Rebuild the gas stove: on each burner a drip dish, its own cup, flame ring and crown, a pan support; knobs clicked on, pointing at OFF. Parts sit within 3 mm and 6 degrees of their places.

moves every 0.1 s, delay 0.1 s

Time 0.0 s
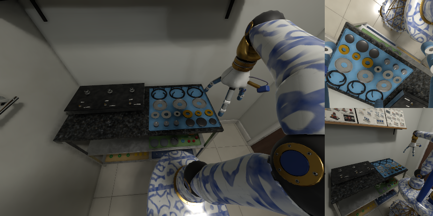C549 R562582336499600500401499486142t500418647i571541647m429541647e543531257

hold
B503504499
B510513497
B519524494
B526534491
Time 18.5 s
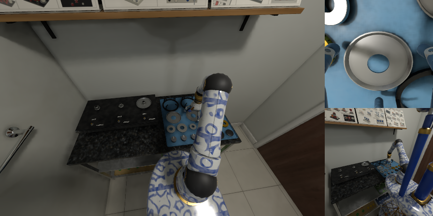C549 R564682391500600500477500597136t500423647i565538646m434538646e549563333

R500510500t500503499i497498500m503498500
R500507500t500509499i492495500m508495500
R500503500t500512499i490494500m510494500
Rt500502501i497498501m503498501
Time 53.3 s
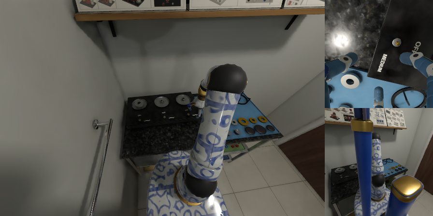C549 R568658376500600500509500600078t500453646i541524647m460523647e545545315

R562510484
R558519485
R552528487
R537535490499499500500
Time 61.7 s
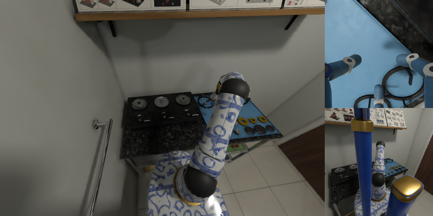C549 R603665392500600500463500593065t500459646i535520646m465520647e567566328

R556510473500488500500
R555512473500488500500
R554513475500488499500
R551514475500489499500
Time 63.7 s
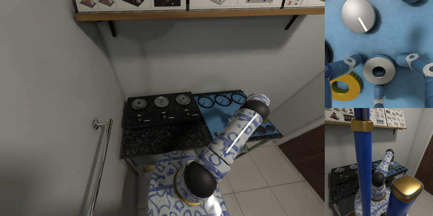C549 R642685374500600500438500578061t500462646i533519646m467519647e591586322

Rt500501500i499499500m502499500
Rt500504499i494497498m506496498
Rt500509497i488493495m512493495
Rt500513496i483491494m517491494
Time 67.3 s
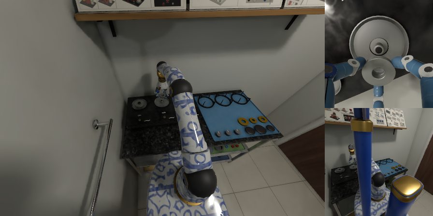C549 R497656419500600500438500578049t500467646i528516646m472516646e518575341

Rm515493495
R501499500
hold
hold
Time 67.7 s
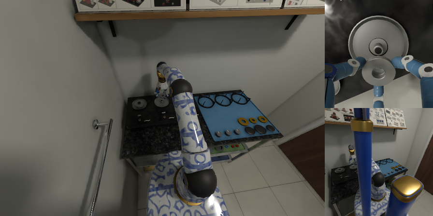C549 R498655419500600500438500578049t500468646i528516646m472516646e518575341

R498502494
R497504488
R496505488
R497506491
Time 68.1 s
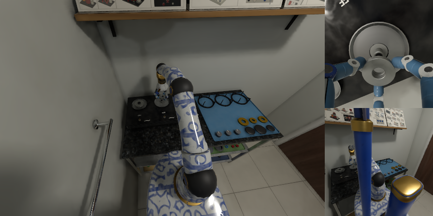C549 R496657415500600500438500578049t500468646i528516646m472516646e518571339

R498507494
R499507496
R499507498
R500506500
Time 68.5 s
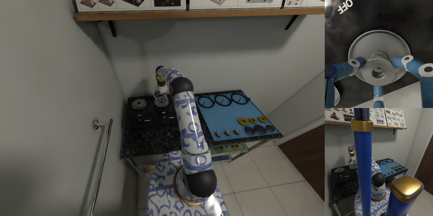C549 R496660413500600500438500578049t500468646i528516646m472516646e517571338

R500506500
R500505500
R500503500
hold
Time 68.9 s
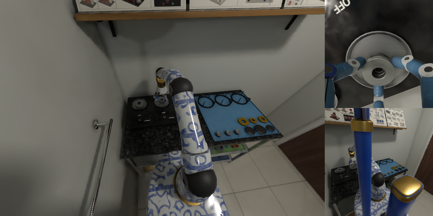C549 R496663413500600500438500578049t500468646i528516646m472516646e517572339

hold
R500504500
R500508500t500509497i489493496m511495496
R500509500t500503499i496498499m504498499
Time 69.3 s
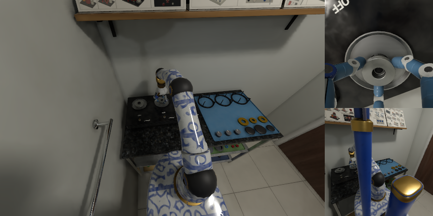C549 R496665413500600500438500578049t500467646i528516646m472516646e517572339

R500507500t500499500i501500500m499500500
Rt500499500i501501500m499501500
Rt500498500i501501500m499501500
Rt500498500i502501500m498501500
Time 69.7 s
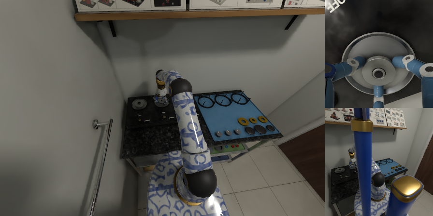C549 R496666413500600500438500578053t500465646i530517646m470517646e517573340

R501499499t500494500i505503500m495503500
R501491499
R503482499t500497500i503502500m497502500
R518476495t500494500i506503500m494504500
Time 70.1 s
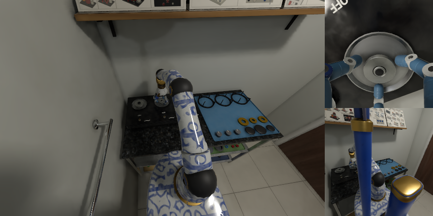C549 R496663413500600500438500578063t500460646i534519646m466519646e518571339

R536477491t500494501i506504501m494504501
R552485487
R560495485t500497500
R563500484
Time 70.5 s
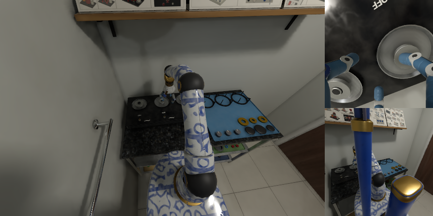C549 R517656408500600501438499578076t500454647i540523647m460523647e528561333

R564503484
R563505484
R561505484
R553504486
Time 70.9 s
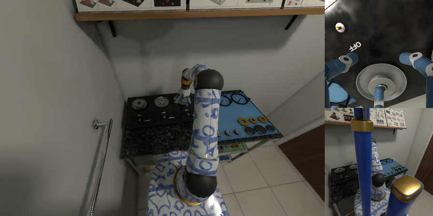C549 R544658402499600501438499578077t500453646i540523647m460523647e541556329

R544504488499500499500
R532503492
R521502495
R510500498
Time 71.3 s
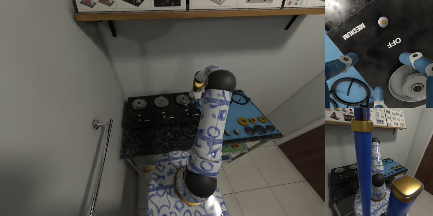C549 R559659398500600501438500578077t500453646i540523647m460523647e547556327

R504500499
hold
hold
hold
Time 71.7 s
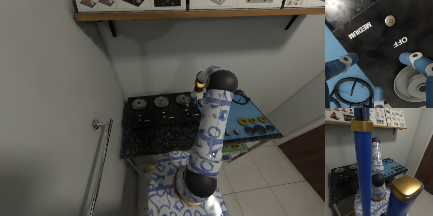C549 R560659398500600500438500578077t500453646i540523647m460523647e548556327

B500495500
B500485500
B500474501
B500466501
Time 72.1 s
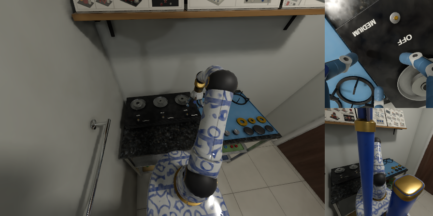C549 R560659398500600500438500578077t500453646i540523647m460523647e548556327

B500458501
B500452501
B501449500
B501449500
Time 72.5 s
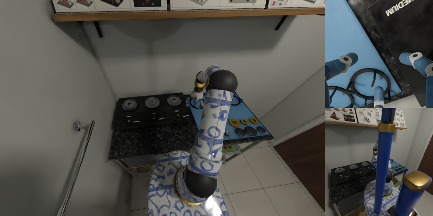C549 R560659398500600500438500579077t500453646i540523647m460523647e547556327

B500451501
B500454501
B500460501
B500469501
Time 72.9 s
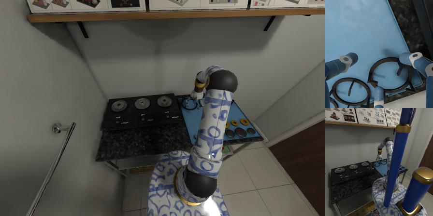C549 R560660398500600500438500578077t500453646i540523647m460523647e547556327

B500479500
R498499500 B500489500
hold
hold
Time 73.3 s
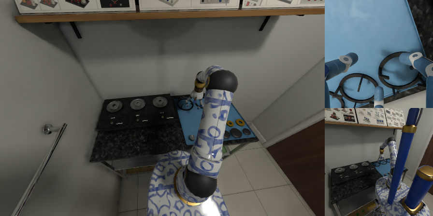C549 R560659398500600500438500578077t500453646i540523647m460523647e547556327

hold
hold
R509501498
R520503495
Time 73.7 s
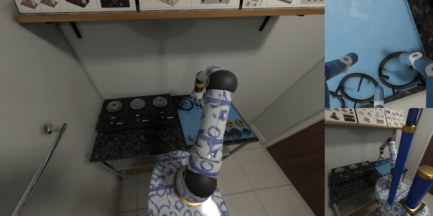C549 R561660398500600500438500578077t500453646i540523647m460523647e548556327

R536505490
R549507487
R558509485
R562509484
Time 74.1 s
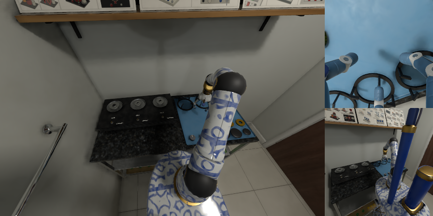C549 R581663393500600500438500578077t500453646i540523647m460523647e558558326

R564509484
R564509484499500500500
R563510483
R563510484
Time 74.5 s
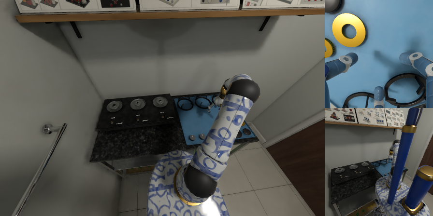C549 R609667386499600499438500578077t500453646i540523647m460523647e572565324

R564509484
R563510484
R563512484500501499500
R561514484
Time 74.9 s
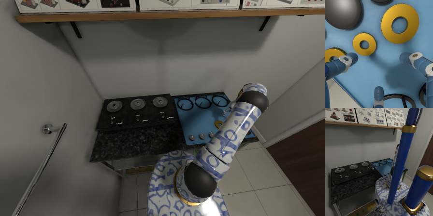C549 R636671379499600499438500579077t500453646i540523647m460523647e586579323

R553516487
R542518490
R525518494
R511516498
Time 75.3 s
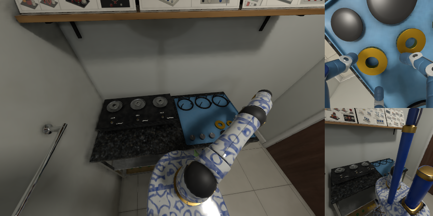C549 R654679374499600500438500579077t500453646i540523647m460523647e595598321

R503509500
R501503501
hold
hold
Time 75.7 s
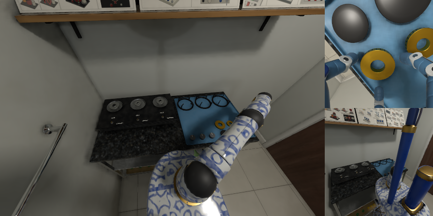C549 R656681374500600500438500579077t500453646i540523647m460523647e596600322

R501503501
R502507501
R502510501
R501510500t500503500i497498499m503498499
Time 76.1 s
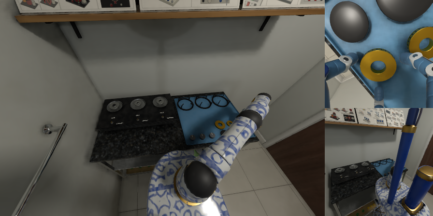C549 R656684375500600500438500579077t500453646i540523647m460523647e596604322

R500507500t500508500i493496499m507495499
R500503500t500512501i490494500m510494500
Rt500503500i496498500m504498500
Rt500504499i493496499m507496499
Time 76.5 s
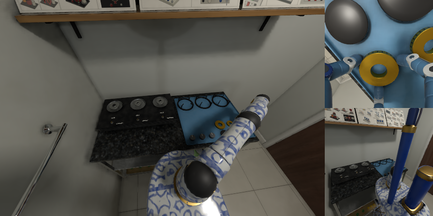C549 R656686375500600500438500579063t500461647i534520647m466520647e597605322

R500501500t500508497i488492496m512493496
Rt500510497i486492496m513492496
hold
R500499500
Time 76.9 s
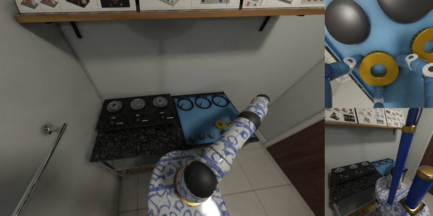C549 R656686375500600500438500579061t500461646i533520646m467518646e596605322

R499492501i488492497
R495483502m512494497
R480478506
R463477511
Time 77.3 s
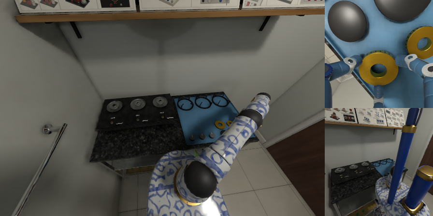C549 R652681376500600500438500579060t500461646i533519646m468518646e594596322

R450479514
R444482516
R442486517500500501500
R441487518
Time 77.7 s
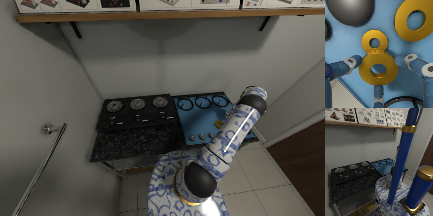C549 R629673382501600500439500579060t500461646i533519646m468518646e582576324

R440488518
R440489518
R441489518
R441488518
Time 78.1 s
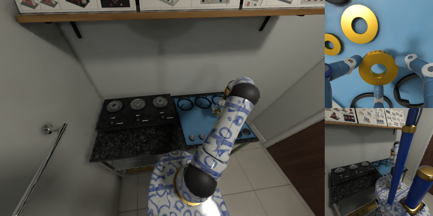C549 R603668390500600500439500579060t500461646i533519646m468518646e569566327

R441489517
R441489517
R442488518
R442489518
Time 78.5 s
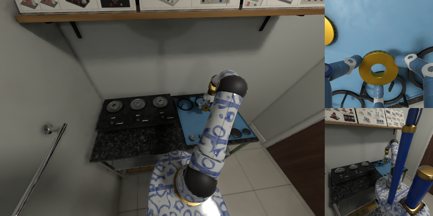C549 R578663397500600500439500579060t500461646i533519646m468518646e556561329

R441489518
R441489518
R441489517501500500500
R442489517
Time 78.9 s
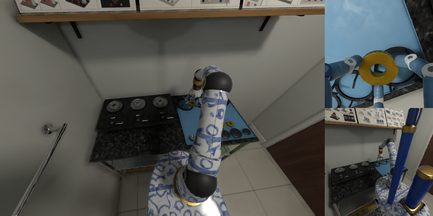C549 R552659405500600500439500579060t500461646i533519646m468518646e544560331

R441488518
R441489518m511493497
R441489518
R442490517
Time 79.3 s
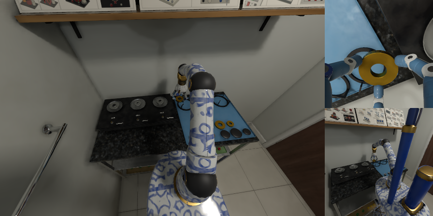C549 R526654412500600500439501579059t500461646i533519646m468518646e532564335

R442491518
R443494517
R450499515
R460504512
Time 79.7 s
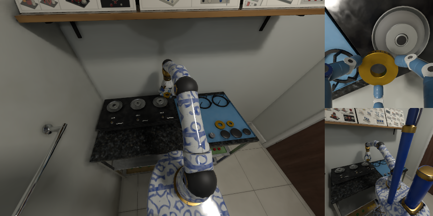C549 R502651419501600499438501579059t500461646i533519646m468518646e520574341

R476509508501500501500
R489511504
R497507501
hold
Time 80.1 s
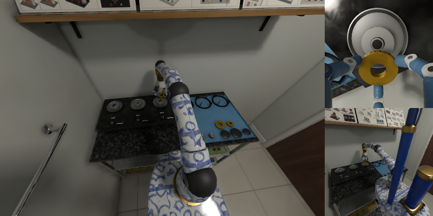C549 R495655421500600500438500579059t500461646i533519646m468518646e516580343

hold
hold
hold
R498502491
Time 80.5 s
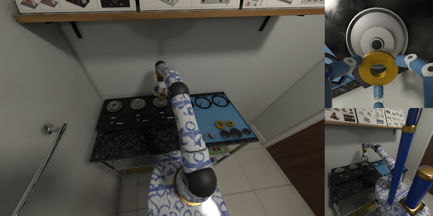C549 R495655421500600500438500579059t500461646i533519646m468518646e516580343

R495504483
R495504482
R496506486
R498507491
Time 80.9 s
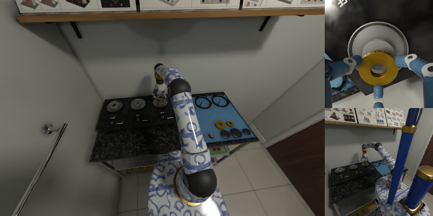C549 R493658415500600500439500579059t500461646i533519646m468518646e516572339

R499507494i489492497
R499506497
R500505499
R500505500
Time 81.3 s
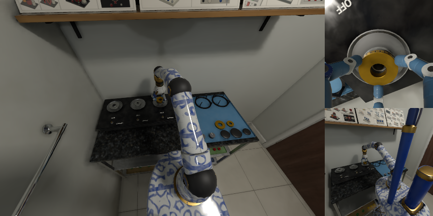C549 R493661413500600500439500579059t500461646i533518646m468518646e516572339

R500504500
R500502500
hold
hold
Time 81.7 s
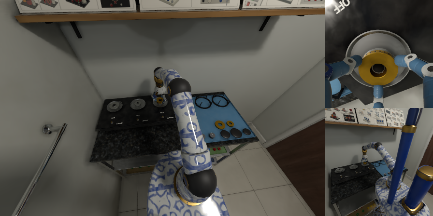C549 R493662413500600500439500579059t500461646i533518646m468518646e516572339

R500501500t500504500i494496499m505497499
Rt500499500i499500500m501500500
Ri501500500m499500500
Rt500499500i502501500m499501500
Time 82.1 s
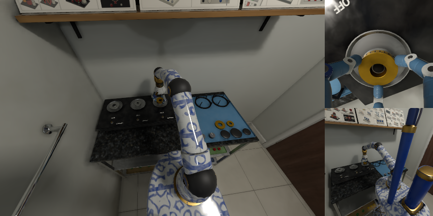C549 R493662413500600500439500579062t500459646i534519646m467518646e516572339

Rt500498500i502501500m498501500
R500499500t500497500i502501500m498501500
R500491500t500493500i506504500m493504500
R504482499t500498500i503502500m497503500
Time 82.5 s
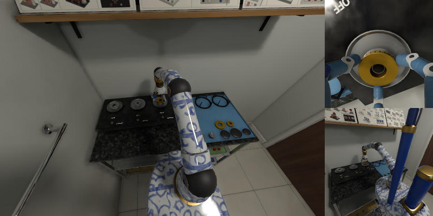C549 R493661413500600500439500579068t500456646i536520646m464520646e516572339

R519480492t500494500i507505500m493505500
R537484485t500493500i507505500m493505500
R550492481500499500500m493504500
R557501479
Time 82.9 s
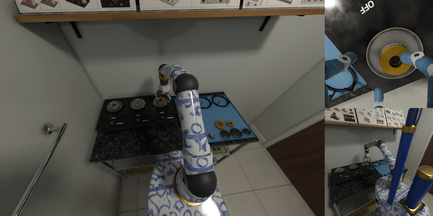C549 R507654408500600501438499579086t500449646i544525646m456525646e523562333

R559507477499499500500
R559510477
R559511477
R558511478499499499500
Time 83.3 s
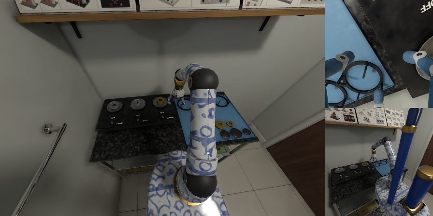C549 R532658399499600501438499578089t500447646i545526646m455526646e536554327

R559511478
R559511478
R559511477499499500500
R558511477
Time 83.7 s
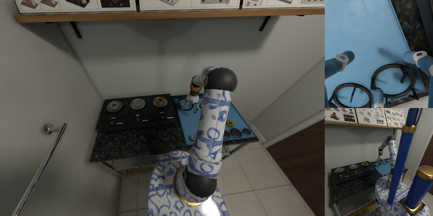C549 R558663389499600500436499577089t500447646i545526646m455526646e547552323

R558511478
R559511478
R559511478
R558511478500499499500
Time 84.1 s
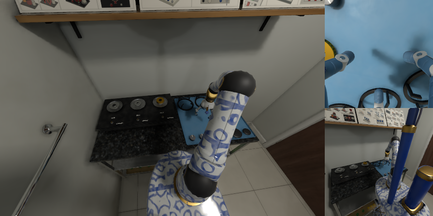C549 R584668380499600500436499577089t500447646i545526646m455526646e560554320

R557513478
R554515479
R547517483500499500500
R537518486
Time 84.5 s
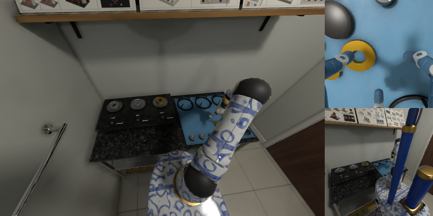C549 R607675371499600500435499576089t500447646i545526646m455526646e572560318

R522518492
R509515497
R502509499
hold
